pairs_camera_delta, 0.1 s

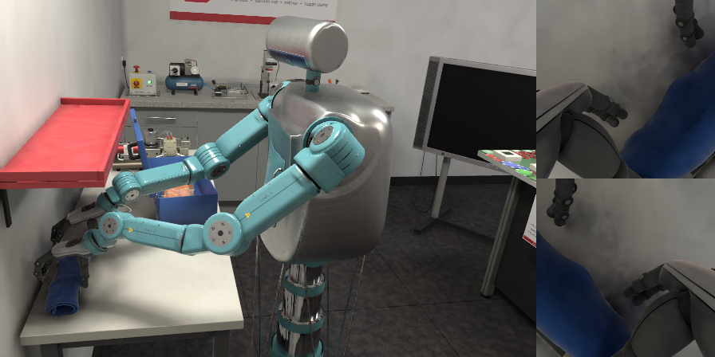R -549 191 1326, -29 91 28, -90 -17 -40, 92, tips 15 -7 124, 21 100 125, 4 100 125. L -518 253 1177, -31 89 35, 95 27 15, 92, tips 15 7 125, 21 -101 126, 4 -100 126. Base. Camera 768, 6 -93 -37

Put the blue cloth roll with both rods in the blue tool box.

R: position x=+0 y=+12 z=+5 rotation rx=+0.3 ry=+0.2 rz=-0.6 grip=-1 thumb thumb_x=+0 thumb_y=+0 thumb_z=+0 index index_x=+0 index_y=-1 index_z=+0 middle middle_x=+0 middle_y=+0 middle_z=+0 | L: position x=-1 y=+13 z=+6 rotation rx=+0.4 ry=+0.4 rz=-0.7 grip=-1 thumb thumb_x=+0 thumb_y=+0 thumb_z=+0 index index_x=+0 index_y=+0 index_z=+0 middle middle_x=+0 middle_y=+0 middle_z=+0
